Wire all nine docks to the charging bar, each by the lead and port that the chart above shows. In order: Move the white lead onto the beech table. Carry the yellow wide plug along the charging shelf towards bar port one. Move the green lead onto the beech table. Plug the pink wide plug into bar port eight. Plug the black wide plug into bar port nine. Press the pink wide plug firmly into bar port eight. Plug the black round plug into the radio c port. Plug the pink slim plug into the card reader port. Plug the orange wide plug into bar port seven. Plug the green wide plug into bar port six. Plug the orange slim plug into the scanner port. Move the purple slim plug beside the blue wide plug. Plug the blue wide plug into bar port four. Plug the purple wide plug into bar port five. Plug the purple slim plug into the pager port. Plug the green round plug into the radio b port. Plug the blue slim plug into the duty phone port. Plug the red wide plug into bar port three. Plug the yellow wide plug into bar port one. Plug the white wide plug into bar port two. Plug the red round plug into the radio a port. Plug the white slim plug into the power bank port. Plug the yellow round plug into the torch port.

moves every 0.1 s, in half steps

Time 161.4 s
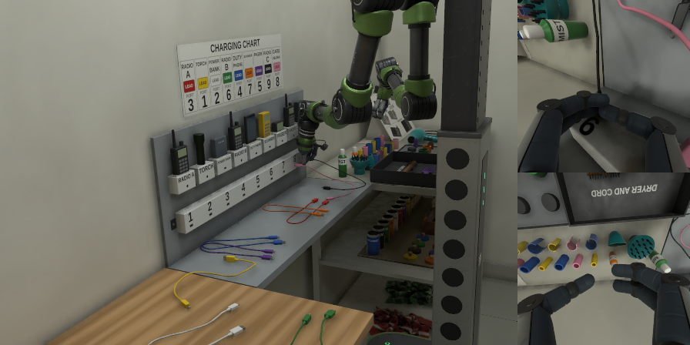C515 R621601816480597511452500412021t500480630i512518631m488518631e633572712 L542630769513576563449560439000t500503624i512498627m488485638e567563662

L499498496t500498499i500500501m500509494
L497500496496500501500t500501500i500499499m500498500
L500498498493500504500t500509502i500493500m500483506
L502498500486500509500t500515504i500487501m500484502
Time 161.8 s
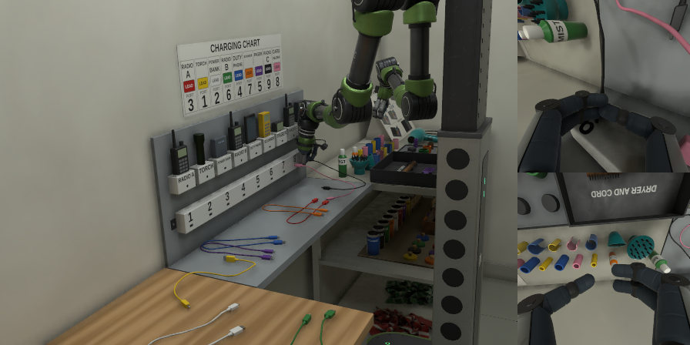C515 R621601815480597511452500412021t500480630i512518631m488518631e633572712 L541630769513577563449559438000t500503624i512496628m488490633e567562663

L502496502480500512500t500514504i500487502m500491497
L504494499475500515500t500510503i500490502m500497497
L504490497473500520500t500506502m500501498
L507488492472498524500t500503501
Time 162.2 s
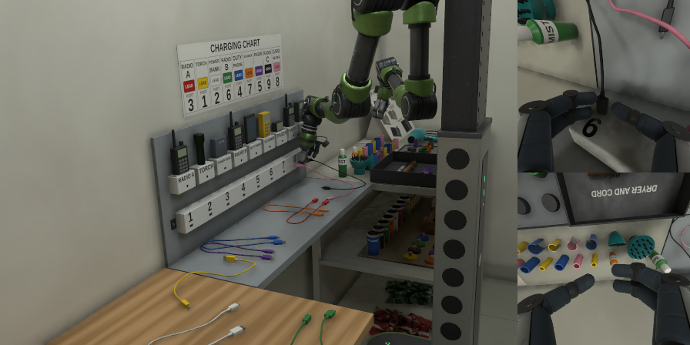C515 R621601816480597511452500412021t500480630i512518631m488518631e633572712 L542630769508585553445548432019t500518629i512483630m488479632e568559670

L508482490475498526500m500502499
L512474487479498529500
L517470484486498530500
L521468481494498530500
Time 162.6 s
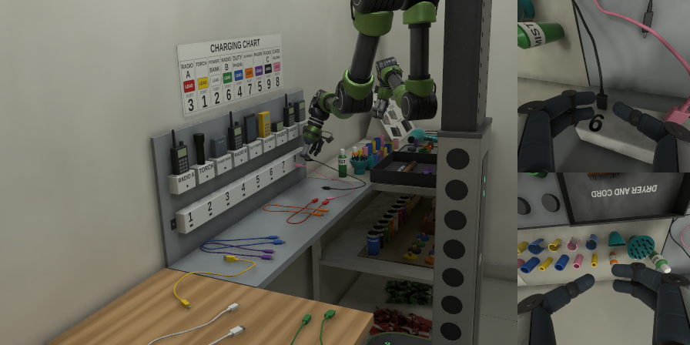C515 R621601815480597511452500412021t500480630i512518631m488518631e633572712 L543627767493591540439528426021t500520629i512482631m488481631e571557674

L522470479497498527500
L517480484500498518500
hold
hold
